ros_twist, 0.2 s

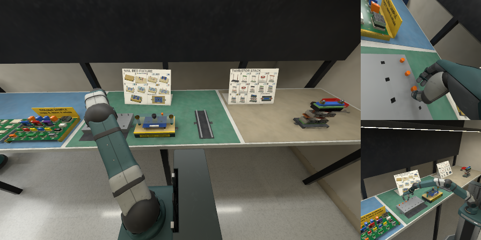R 468 -626 70, 0 0 -100, 53 -85 0, 24, tips 15 27 124, 21 66 125, 4 66 125. Base. Head -92 43. Camera -62 90 648, -2 -73 -68, -100 3 0

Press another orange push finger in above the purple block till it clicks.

twist: {linear: {x: 0.001, y: -0.003, z: -0.044}, angular: {x: 0.00, y: 0.00, z: 0.00}}
gripper: {position: 0.024}
thumb: {thumb_x: 0.000, thumb_y: 0.000, thumb_z: 0.000}
index: {index_x: 0.000, index_y: 0.000, index_z: 0.000}
middle: {middle_x: 0.000, middle_y: 0.000, middle_z: 0.000}
cmd_vel: {linear: {x: 0.000, y: 0.000}, angular: {z: 0.00}}
head: {pan: 0.00, tilt: 0.00}
